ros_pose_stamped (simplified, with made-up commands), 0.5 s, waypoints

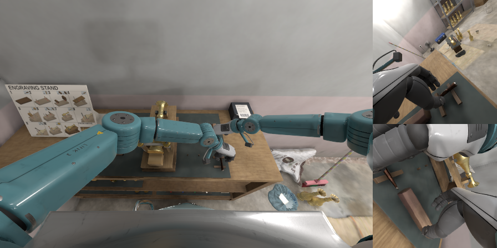R 500 -168 67, 47 -1 -88, 2 100 0, 54, tips 15 12 125, 24 81 125, 7 81 125. L 351 -177 56, 0 0 -100, 0 100 0, 27, tips 15 -26 125, 23 -67 126, 6 -68 126. Base. Head 0 52. Camera 112 0 643, 61 0 -79, 0 -100 0
right_pose: {position: {x: 0.5001, y: -0.1678, z: 0.0674}, orientation: {x: 0.011, y: 0.971, z: -0.003, w: 0.240}}
right_gripper: {position: 0.0539}
right_thumb: {thumb_x: 0.0148, thumb_y: 0.0123, thumb_z: 0.1247}
right_index: {index_x: 0.0241, index_y: 0.0814, index_z: 0.1252}
right_middle: {middle_x: 0.0067, middle_y: 0.0811, middle_z: 0.1254}
left_pose: {position: {x: 0.3509, y: -0.1769, z: 0.0556}, orientation: {x: 0.000, y: -1.000, z: -0.002, w: 0.000}}
left_gripper: {position: 0.0266}
left_thumb: {thumb_x: 0.0151, thumb_y: -0.0260, thumb_z: 0.1246}
left_index: {index_x: 0.0234, index_y: -0.0673, index_z: 0.1256}
left_middle: {middle_x: 0.0060, middle_y: -0.0679, middle_z: 0.1256}
base: {forward: 0.0000, left: 0.0000, turn_left: 0.000}
head: {pan: -0.001, tilt: 0.909}

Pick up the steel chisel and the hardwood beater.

right_pose: {position: {x: 0.4984, y: -0.1679, z: 0.0328}, orientation: {x: 0.011, y: 0.971, z: -0.003, w: 0.240}}
right_gripper: {position: 0.0544}
right_thumb: {thumb_x: 0.0149, thumb_y: 0.0118, thumb_z: 0.1246}
right_index: {index_x: 0.0241, index_y: 0.0817, index_z: 0.1252}
left_pose: {position: {x: 0.3492, y: -0.1790, z: 0.0307}, orientation: {x: -0.015, y: -1.000, z: 0.002, w: 0.000}}
left_gripper: {position: 0.0272}
left_thumb: {thumb_x: 0.0155, thumb_y: -0.0253, thumb_z: 0.1247}
left_index: {index_x: 0.0235, index_y: -0.0674, index_z: 0.1258}
left_middle: {middle_x: 0.0060, middle_y: -0.0681, middle_z: 0.1257}
